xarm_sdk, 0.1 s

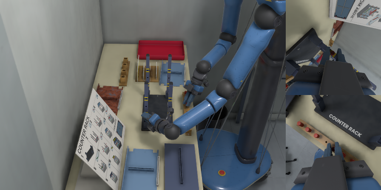R 344 60 63, 40 30 -87, 60 -80 0, 13. L 590 204 112, 45 -83 -32, 50 -6 87, 24. Base. Camera 717 1419 1246, -7 -77 -63, -100 10 0
right.set_servo_cartesian([344.5, 60.0, 62.6, 180.0, -30.0, 36.9])
right.set_gripper_position(122)
left.set_servo_cartesian([589.7, 203.9, 112.0, 110.2, 22.6, 36.4])
left.set_gripper_position(217)
base.move(0.0, 0.0, 0.0)

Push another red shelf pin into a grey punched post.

right.set_servo_cartesian([344.7, 60.1, 79.5, 179.9, -30.0, 37.0])
right.set_gripper_position(0)
left.set_servo_cartesian([588.1, 217.6, 111.5, 111.0, 22.1, 36.4])
left.set_gripper_position(222)
